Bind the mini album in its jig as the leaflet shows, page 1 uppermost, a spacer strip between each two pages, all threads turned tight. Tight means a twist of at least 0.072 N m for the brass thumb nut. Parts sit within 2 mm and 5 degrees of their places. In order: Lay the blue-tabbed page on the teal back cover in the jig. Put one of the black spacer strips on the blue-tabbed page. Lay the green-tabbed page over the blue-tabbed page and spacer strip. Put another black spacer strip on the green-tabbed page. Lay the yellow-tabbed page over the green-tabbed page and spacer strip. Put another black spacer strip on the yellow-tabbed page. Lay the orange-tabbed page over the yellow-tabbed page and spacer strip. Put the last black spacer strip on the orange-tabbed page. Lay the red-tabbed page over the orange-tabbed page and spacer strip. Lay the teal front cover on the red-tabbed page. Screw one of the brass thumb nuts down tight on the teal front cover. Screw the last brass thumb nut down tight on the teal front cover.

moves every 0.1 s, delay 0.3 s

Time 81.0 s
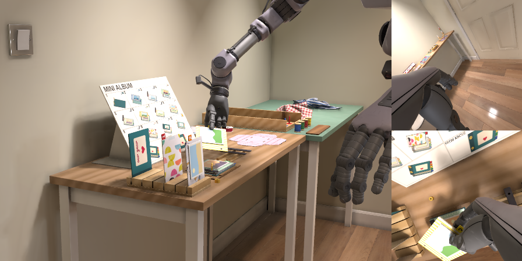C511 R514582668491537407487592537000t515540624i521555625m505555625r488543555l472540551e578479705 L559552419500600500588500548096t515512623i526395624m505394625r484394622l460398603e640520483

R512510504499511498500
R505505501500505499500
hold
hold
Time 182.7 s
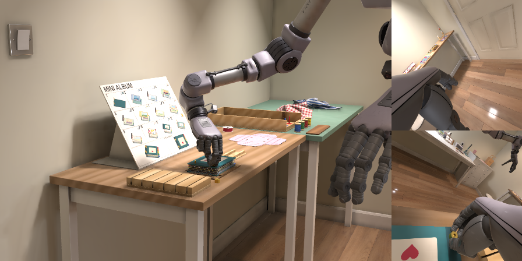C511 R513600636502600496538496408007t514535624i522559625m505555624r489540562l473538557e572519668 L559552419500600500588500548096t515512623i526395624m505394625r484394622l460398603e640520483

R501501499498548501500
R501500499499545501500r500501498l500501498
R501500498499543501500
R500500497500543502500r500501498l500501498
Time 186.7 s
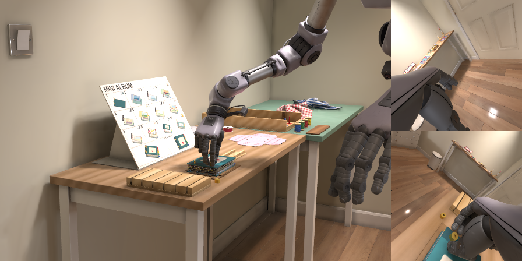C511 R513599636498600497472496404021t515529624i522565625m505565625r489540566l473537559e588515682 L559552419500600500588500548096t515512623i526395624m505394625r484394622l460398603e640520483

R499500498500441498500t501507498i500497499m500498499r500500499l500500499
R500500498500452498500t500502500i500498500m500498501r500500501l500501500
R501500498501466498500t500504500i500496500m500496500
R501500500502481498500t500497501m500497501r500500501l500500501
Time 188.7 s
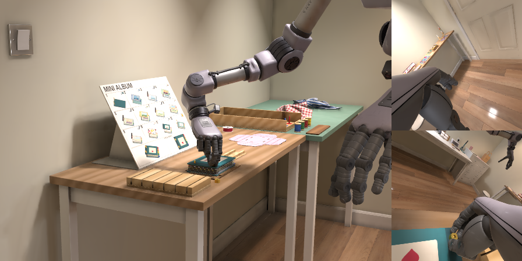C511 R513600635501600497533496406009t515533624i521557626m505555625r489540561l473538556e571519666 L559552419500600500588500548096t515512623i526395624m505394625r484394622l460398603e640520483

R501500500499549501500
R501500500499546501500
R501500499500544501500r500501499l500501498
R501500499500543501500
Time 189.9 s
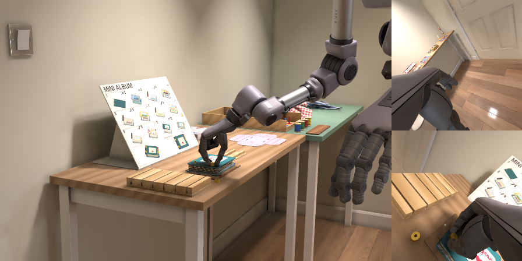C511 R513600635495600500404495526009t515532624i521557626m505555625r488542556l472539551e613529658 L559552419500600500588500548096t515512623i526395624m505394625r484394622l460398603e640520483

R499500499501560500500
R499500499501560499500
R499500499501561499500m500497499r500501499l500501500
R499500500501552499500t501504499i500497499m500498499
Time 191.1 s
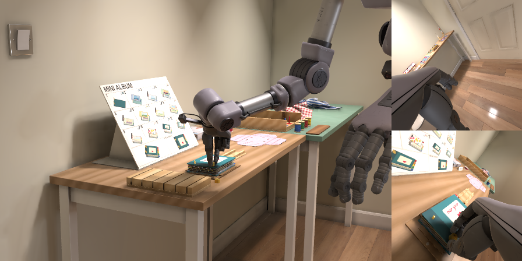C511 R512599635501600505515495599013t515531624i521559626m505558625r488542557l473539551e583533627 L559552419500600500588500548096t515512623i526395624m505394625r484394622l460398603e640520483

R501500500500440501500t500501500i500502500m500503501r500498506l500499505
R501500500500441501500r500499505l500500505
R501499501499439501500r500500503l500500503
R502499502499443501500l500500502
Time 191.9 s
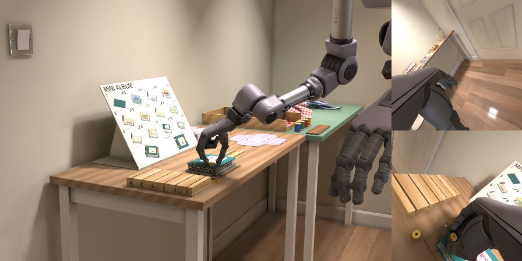C511 R513599635495600501400495501022t515528624i522565625m505565625r489540565l473538559e613529659 L559552419500600500588500548096t515512623i526395624m505394625r484394622l460398603e640520483

R501500501499458499500
R500500501499457499500
R499499501499456499500
R499499500499452498500
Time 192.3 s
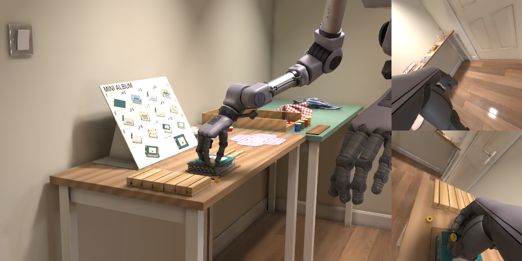C511 R513599635495600498421495438022t515528624i522565625m505565625r489540566l473538559e605521676 L559552419500600500588500548096t515512623i526395624m505394625r484394622l460398603e640520483

R499499500499445498500
R498498500499441499500
R499498500499439499500m500499500
R499499499500439498500t500502500
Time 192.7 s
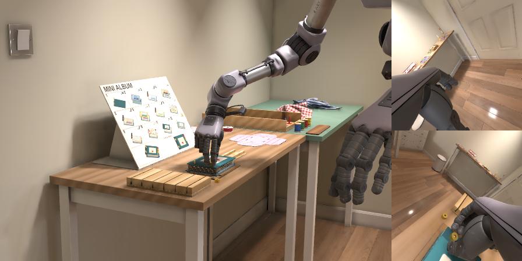C511 R513599636498600496478496403022t515528624i522565625m505565625r489540566l473538559e588515682 L559552419500600500588500548096t515512623i526395624m505394625r484394622l460398603e640520483

R499500499500442498500t501506499i500498500m500497499r500500498l500500499
R500500498500450498500t500502500i500499500m500499500r500501500l500500501
R500500498501462498500t500503500i500499500m500498500l500499500
R500500499502478498500t500498500m500501500r500500501l500500501
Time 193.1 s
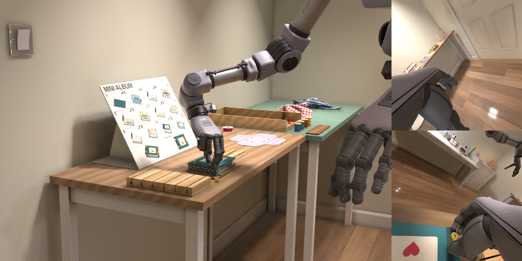C511 R513599636501600496560496420020t515529624i522565625m505564625r489540566l473538559e570520665 L559552419500600500588500548096t515512623i526395624m505394625r484394622l460398603e640520483

Rt500499500
R501499501501498499500m500501500
hold
R500500500
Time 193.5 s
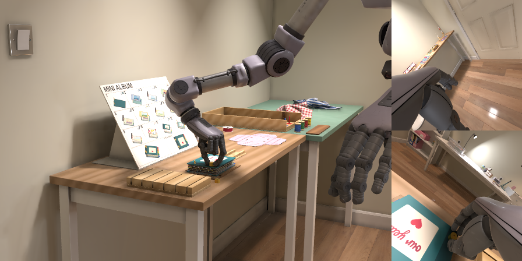C511 R513599635504600497590495456017t515531624i522564625m505563625r489540566l473537559e560521647 L559552419500600500588500548096t515512623i526395624m505394625r484394622l460398603e640520483

R500502500
R500504500
hold
hold
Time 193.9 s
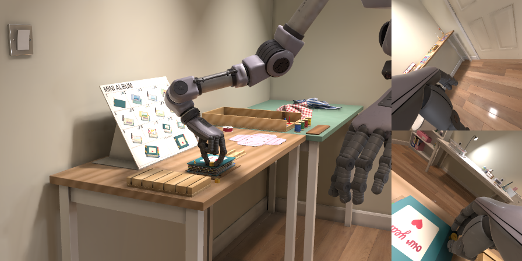C511 R513599636505600498590495457018t515531624i522564625m505564625r489540566l473538560e560521647 L559552419500600500588500548096t515512623i526395624m505394625r484394622l460398603e640520483

Rt500498501
hold
Rt500497501
hold
R501500500
Rt500502500i500497500m500496500
Rt500504500i500496500m500495500
Ri500496500m500495500
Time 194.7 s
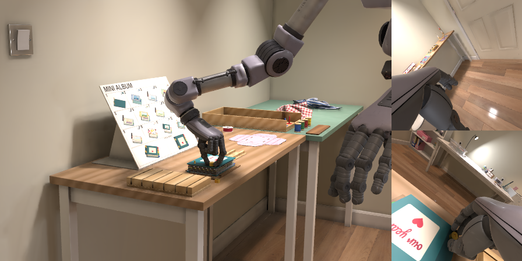C511 R513600636505600498590495457017t515532624i522564625m505564625r489540566l473538560e559521646 L559552419500600500588500548096t515512623i526395624m505394625r484394622l460398603e640520483

Rt500504500i500495500m500495500
Rt500499500i500495500m500495500
Rt500501500i500499500m500499500
Rt500505498i500499499m500498498r500500499l500500499
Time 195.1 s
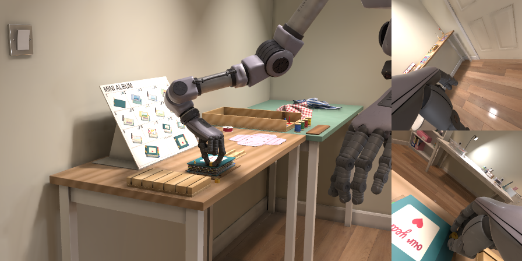C511 R513600636505600498590495457011t515534624i522560625m505559625r489540566l473538560e559521646 L559552419500600500588500548096t515512623i526395624m505394625r484394622l460398603e640520483

Rt501511497i500497499m500497498r500500497l500500497
Ri500496499m500496498
Ri500495498r500500497
Rm500495498r500500497l500500498
Rl500500498
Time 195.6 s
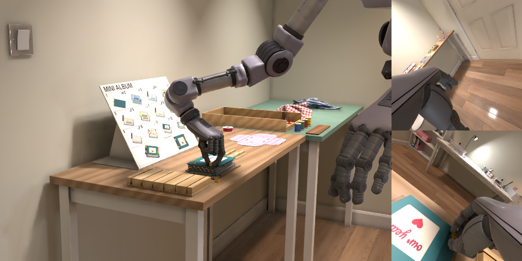C511 R513600636505600498590495457009t515535624i521559625m505558625r489540565l473538559e559521646 L559552419500600500588500548096t515512623i526395624m505394625r484394622l460398603e640520483

Rr500500497l500500498
Rr500500497l500500498
hold
R501500500500508500500r500501497l500501498
R501500500500519500500
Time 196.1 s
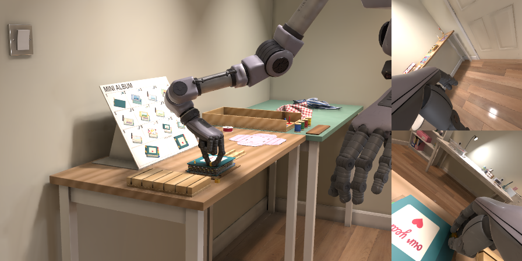C511 R513600636505600498590495457008t515535624i521558625m505557625r489540561l473538555e559521646 L559552419500600500588500548096t515512623i526395624m505394625r484394622l460398603e640520483

R501500501500535500500
R501501501500549501500r500501499l500501498
R501501501499557501500
R501500500499560500500
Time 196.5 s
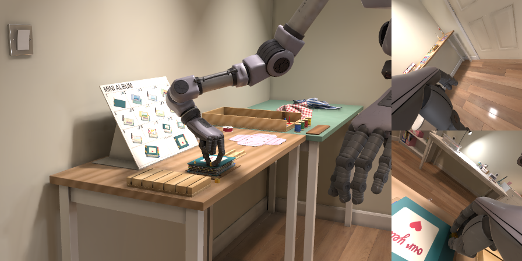C511 R513600636505600497584495446008t515535624i521558625m505557625r488541557l473538553e561521650 L559552419500600500588500548096t515512623i526395624m505394625r484394622l460398603e640520483

R501500500499559500500
R501500500499559501500
R501501500499554501500
R500501499499550501500
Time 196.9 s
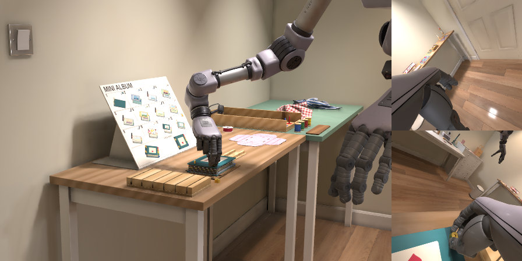C511 R513600636501600496522496403007t515536624i521559625m505557625r488542556l472539551e575518672 L559552419500600500588500548096t515512623i526395624m505394625r484394622l460398603e640520483

R500500499499545501500
R500500499499543502500
R500500498500544502500
R499500498500544502500
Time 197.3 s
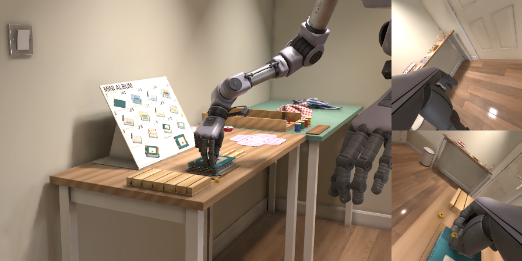C511 R513600636499600497446496416007t515536624i521559625m505557625r488542556l472539551e594516682 L559552419500600500588500548096t515512623i526395624m505394625r484394622l460398603e640520483

R499500499501544501500
R499501499501547501500
R498501499501551501500
R498501499501556501500
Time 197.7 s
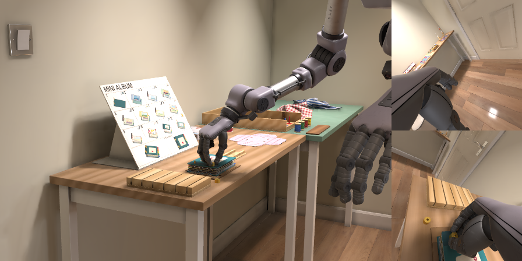C511 R513600635496600497407495464007t515535624i521559625m505557625r488542556l472539551e609523671 L559552419500600500588500548096t515512623i526395624m505394625r484394622l460398603e640520483

R498501499501559501500
R498501500501559500500
R498501500501561500500
R498501500501560500500t503510497r500501499l500501500
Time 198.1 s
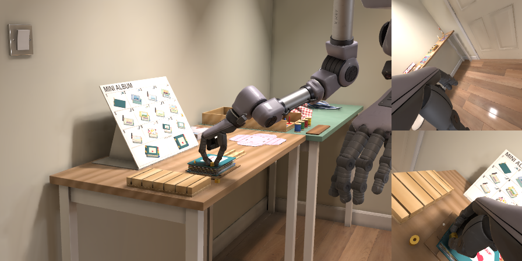C511 R513600635496600501407496537007t514535624i521558625m505557625r488542556l472539551e612531653 L559552419500600500588500548096t515512623i526395624m505394625r484394622l460398603e640520483

R499501501501560499500
R499501501501561499500
R499501501502552499500
R500500501501539498500
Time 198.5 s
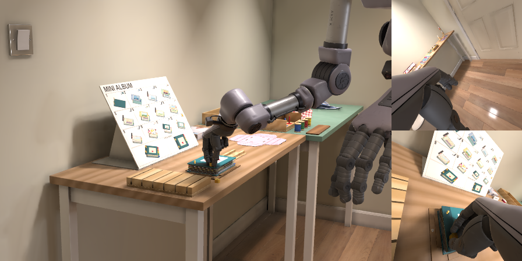C511 R513600635498600503468496594008t514535624i521558625m505557625r488542556l472540551e598535634 L559552419500600500588500548096t515512623i526395624m505394625r484394622l460398603e640520483

R500500501501524499500
R500500500501510499500
Rt504510497i500497499
hold
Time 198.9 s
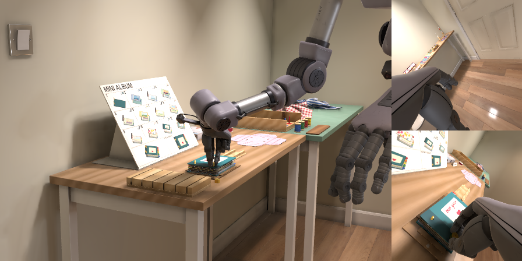C511 R513600635501600504540496592007t514535624i521558625m505557625r488543555l472540551e579532627 L559552419500600500588500548096t515512623i526395624m505394625r484394622l460398603e640520483

Rm500496498
Rt501505499i500498500m500498499
Rt499500500i500499500m500501500
Rt499499500i500501500
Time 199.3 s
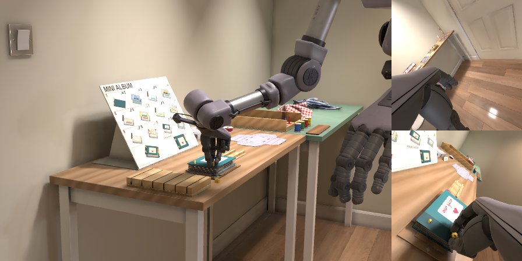C511 R513600635502600505548495588008t515535624i521558625m505557625r488543555l472540551e576531626 L559552419500600500588500548096t515512623i526395624m505394625r484394622l460398603e640520483

Rt500499500m500501500
Ri500501500m500501500
Rt500499500i500502500m500502500
Rt500496500i500505500m500504500
Rt500495500
Rt501497500i500503500m500504500r500499502l500499502
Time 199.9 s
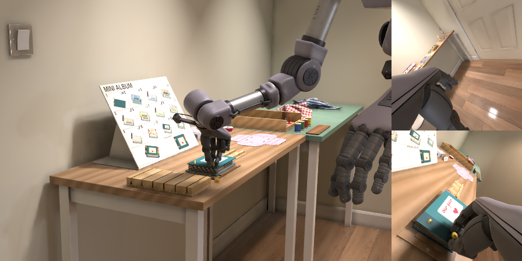C511 R513600635503600505548495588011t514533624i522560625m505559625r488543555l472540551e576531626 L559552419500600500588500548096t515512623i526395624m505394625r484394622l460398603e640520483

Rm500503500r500499505l500499504
R500499500500491500500r500499505l500499504
R499497500500476500500i500501500r500499505l500499505
R501498500500461500500r500499505l500499504
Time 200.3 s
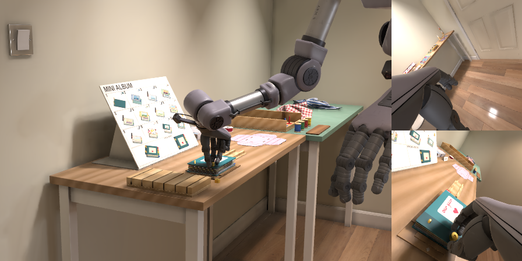C511 R513600635503600505548495588020t514529624i522564625m505563625r488542556l472540552e576531626 L559552419500600500588500548096t515512623i526395624m505394625r484394622l460398603e640520483

R501498500499449501500r500499505l500499504
R501499500500443501500r500499504l500499502
R501499500500440501500
R501500500500440501500
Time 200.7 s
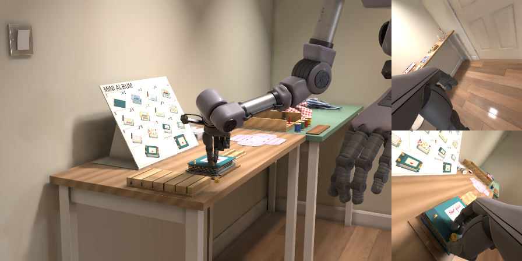C511 R512599635501600505508495600021t515529624i522565625m505564625r489541563l473538558e584533628 L559552419500600500588500548096t515512623i526395624m505394625r484394622l460398603e640520483

R501499501500439501500i500501500
R501500500500441501500t500501500
R500500500499441501500t501505499i500499500m500498499r500500499
R500501500499446501500t500501500i500499500m500499500r500500501
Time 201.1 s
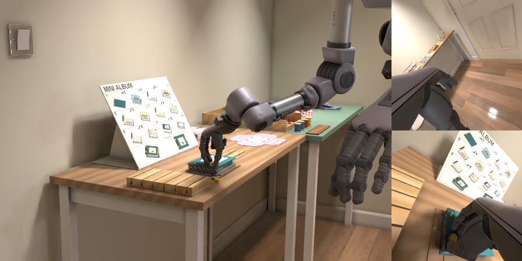C511 R513599635497600504429495570021t515529624i522565625m505565625r489540566l473538559e606534640 L559552419500600500588500548096t515512623i526395624m505394625r484394622l460398603e640520483

R500500501499455501500t500501500i500501500r500500501
R500500500499471501500t500504499i500499500m500498500r500500499l500500499
R500500500499488500500t501509497i500496499m500496498r500500497l500500497
R500500499499497500500
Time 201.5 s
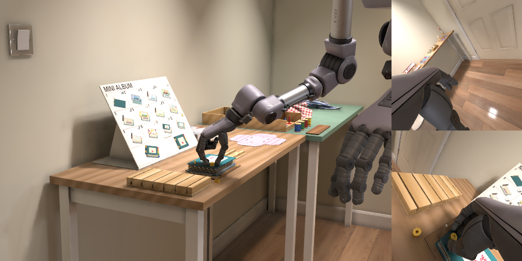C511 R513599635495600501400495496018t515531624i522565625m505563625r489540566l473538559e613528661 L559552419500600500588500548096t515512623i526395624m505394625r484394622l460398603e640520483

Rt500497501i500499501m500502501r500500501l500500501
Rt500494502m500503502l500500503
R498500500t500494502i500502501
Rt500497501i500499500
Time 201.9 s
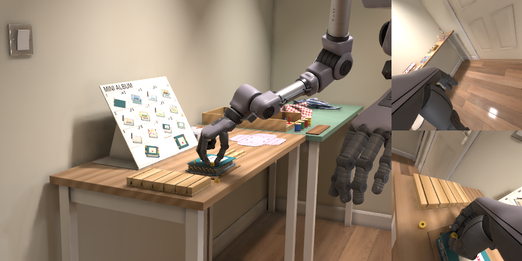C511 R513599635495600499403495478011t515535623i522562624m505560623r489540564l473538557e611525667 L559552419500600500588500548096t515512623i526395624m505394625r484394622l460398603e640520483

Rt500504500i500495500m500496500
Rt500507500i499494500m500495500
Ri499494500m500495500
Rt500501500i499493500m500495500
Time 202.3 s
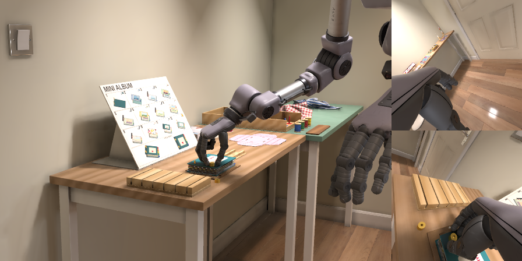C511 R513599635494600499403494478019t515529625i522563626m505563625r489540566l473538560e611525667 L559552419500600500588500548096t515512623i526395624m505394625r484394622l460398603e640520483

R500501500t500500499i500498499m500495500
Ri500499499m500495500
Rt500504499i500498499m500499500
Rt501508498i499493498m500499498l500500499
